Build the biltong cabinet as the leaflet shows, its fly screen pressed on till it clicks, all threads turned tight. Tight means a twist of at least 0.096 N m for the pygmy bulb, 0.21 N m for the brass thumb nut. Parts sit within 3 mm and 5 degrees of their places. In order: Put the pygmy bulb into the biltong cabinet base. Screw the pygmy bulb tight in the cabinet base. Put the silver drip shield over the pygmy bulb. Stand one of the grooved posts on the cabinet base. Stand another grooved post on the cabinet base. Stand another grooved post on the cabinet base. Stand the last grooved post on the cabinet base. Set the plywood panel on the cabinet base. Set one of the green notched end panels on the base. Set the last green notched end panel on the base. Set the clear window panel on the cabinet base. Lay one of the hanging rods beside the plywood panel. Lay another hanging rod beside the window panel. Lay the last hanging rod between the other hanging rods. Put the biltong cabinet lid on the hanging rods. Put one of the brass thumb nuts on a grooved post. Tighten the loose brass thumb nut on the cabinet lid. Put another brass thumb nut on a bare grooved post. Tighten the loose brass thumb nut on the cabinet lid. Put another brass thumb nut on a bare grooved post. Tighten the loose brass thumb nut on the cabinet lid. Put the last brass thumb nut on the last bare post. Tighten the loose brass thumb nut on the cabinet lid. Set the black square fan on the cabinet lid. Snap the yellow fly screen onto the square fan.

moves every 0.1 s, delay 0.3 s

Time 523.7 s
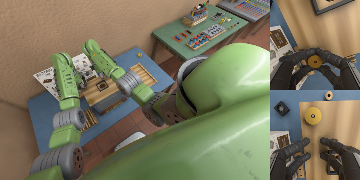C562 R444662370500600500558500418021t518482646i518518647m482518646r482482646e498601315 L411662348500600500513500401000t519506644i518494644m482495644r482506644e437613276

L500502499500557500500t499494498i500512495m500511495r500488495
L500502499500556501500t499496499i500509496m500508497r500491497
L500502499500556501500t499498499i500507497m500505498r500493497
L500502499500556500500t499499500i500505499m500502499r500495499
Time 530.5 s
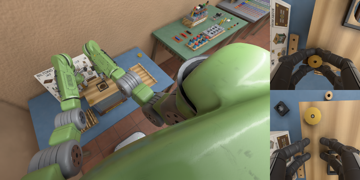C562 R444663371500600500558500418020t518482647i518518647m482518646r482482646e498602315 L411664348500600501568500427000t519507644i518494644m482494644r482506644e437615276

Ri500508503 L501501499500556501500
Rm500506503 L501501499500556500500
Rt500499501 L500501499499557500500
L500501499499556500500
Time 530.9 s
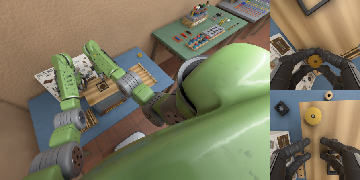C562 R444663370499600500558500418020t519483646i518519646m482519646r482482646e498602315 L411664348500600500493500400000t519507644i518494644m482495644r482505644e437614276

L500501499500556501500
Rt500498500 L500501499500556501500
L500501499500556500500t499492497i500515493m500510495r500488494
Ri500508503 L500501499500556500500t499491496m500512494r500486493
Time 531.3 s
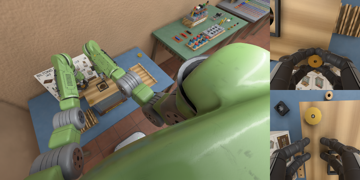C562 R444663370499600500558501418020t519483647i518518646m482518647r482482646e498602315 L411664348501600500422500437000t519507644i518494645m482495644r482505644e437612276

Rt499499500 L500501499500557500500
Rt499500500 L500501499500557501500
L499501499501556500500
L499501499501556500500
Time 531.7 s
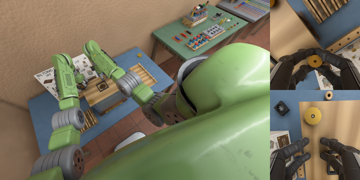C562 R444663370499600500558501418021t519481647i518518646m482518647r482482646e498602315 L411664348500600500401500514000t519506644i518494645m482495644r482505644e437611276

Rt500501500 L499501500500557500500
L500501500500557500500t499492497m500511495r500487494
L500501500501556500500
L500501500501556500500i500514494m500510495
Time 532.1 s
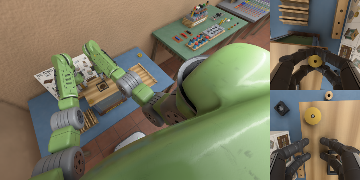C562 R444663371499600500558501418021t518481647i518518646m482518647r482482646e498602315 L411664348500600500443500582000t519506644i518494645m482496644r482505644e437609275

L500502500500556500500t499493497i500513494m500509495r500489494
L500502500500556500500t499495498i500510496m500506497r500491496
L500502500500556499500t499497499i500508497m500504498r500494497
L500502500499557499500t499498499i500507498m500503499r500495498
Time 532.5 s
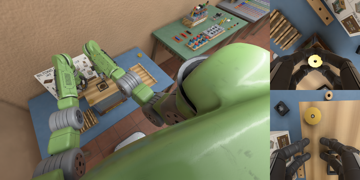C562 R444663371499600500558501418020t518482647i518518646m482518647r482482646e498602316 L411664348499600500522500598000t519506645i518493645m482496644r482505645e437607275

L500502500499557500500i500506498m500502499r500496498
L501502500500556500500t499499500i500505499m500501500r500496499
Ri500509503 L501502500500552499500r500496499
L501500500499534499500t499502500i500501499m500498500r500500499
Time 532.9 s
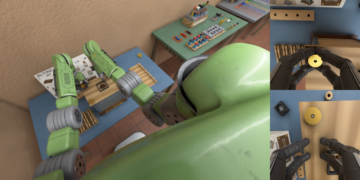C562 R444663371499600500558501418020t518482647i518518646m482518647r482482646e498602316 L410664348500600500586500550000t519507645i518493645m482495645r482506645e437604275

L501499500t499507501i500495500m500492501r500506501
L501497500500503500500t499510501i500491501m500488501r500511501
L501496500500497500500t499510502i500490502m500488502r500511502
L501497500500477500500t500506501i500492501r500509501
